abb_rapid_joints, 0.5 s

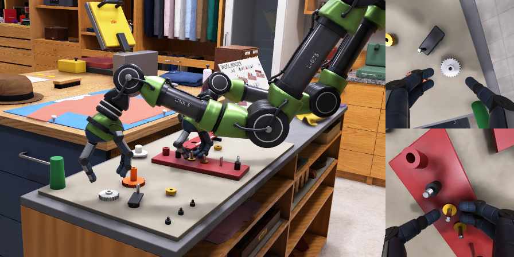R joints -38 19 84 26 -65 144, 501 176 34, 1 9 -100, -31 -95 -9, 29, tips 0 -24 130, 12 22 131, -12 22 131. L joints 27 21 90 -20 -80 -148, 558 499 75, -3 -5 -100, 48 87 -6, 56, tips 0 37 146, 12 -36 146, -12 -36 146. Torso joints 653. Base. Camera -113 1282 480, 47 -84 -27, -87 -50 5
T_ROB_R: MoveAbsJ [-38.1,18.9,83.8,26.3,-65.5,143.8], vmax, fine, tool0;
T_ROB_R: g_MoveTo 28.6;
T_ROB_R: Set_thumb [0.0,-23.6,129.7];
T_ROB_R: Set_index [11.5,22.3,130.9];
T_ROB_R: Set_middle [-11.5,21.8,130.7];
T_ROB_L: MoveAbsJ [26.8,20.7,90.2,-20.0,-79.7,-147.5], vmax, fine, tool0;
T_ROB_L: g_MoveTo 56.3;
T_ROB_L: Set_thumb [0.0,37.3,145.7];
T_ROB_L: Set_index [11.5,-36.3,146.4];
T_ROB_L: Set_middle [-11.5,-36.0,146.4];
Set_torso [652.7];
Set_base [0.0,0.0,0.0];

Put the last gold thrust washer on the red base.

T_ROB_R: MoveAbsJ [-32.9,13.5,98.7,27.3,-76.5,143.6], vmax, fine, tool0;
T_ROB_R: g_MoveTo 33.6;
T_ROB_R: Set_thumb [0.0,-26.6,129.9];
T_ROB_R: Set_index [11.5,25.1,130.8];
T_ROB_R: Set_middle [-11.5,24.7,130.7];
T_ROB_L: MoveAbsJ [26.8,20.7,90.3,-20.0,-79.7,-147.5], vmax, fine, tool0;
T_ROB_L: g_MoveTo 56.6;
T_ROB_L: Set_thumb [0.0,37.9,145.5];
T_ROB_L: Set_index [11.5,-36.3,146.3];
T_ROB_L: Set_middle [-11.5,-36.0,146.2];
